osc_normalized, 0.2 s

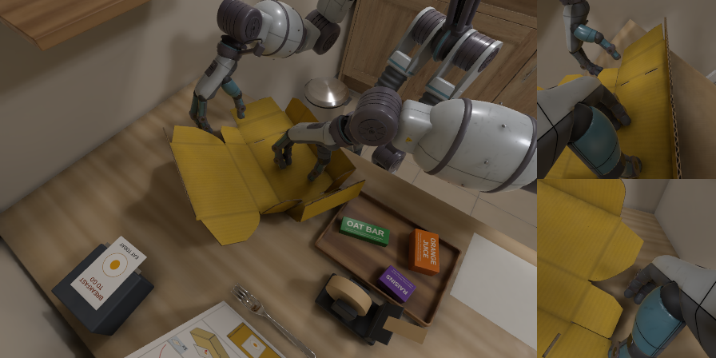R 668 -128 819, -4 22 -97, 99 -11 -7, 80, tips 21 8 153, 30 109 155, 6 109 155. L 582 114 805, 24 7 -97, -37 93 -3, 55, tips 21 -19 153, 29 -93 155, 6 -97 155. Base. Camera 874 420 1381, -30 -46 -84, -84 55 0

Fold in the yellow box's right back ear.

[-0.094, 0.082, -0.005, 0.003, 0.018, -0.007, -0.35, 0.000, 0.000, 0.000, 0.000, 0.000, 0.000, 0.000, 0.000, 0.000, 0.000, 0.000, 0.000, 0.000, 0.000, 0.000, 0.03, 0.006, -0.002, 0.003, 0.000, 0.000, 0.000, 0.000, 0.000, 0.000, 0.000, 0.000, 0.000]
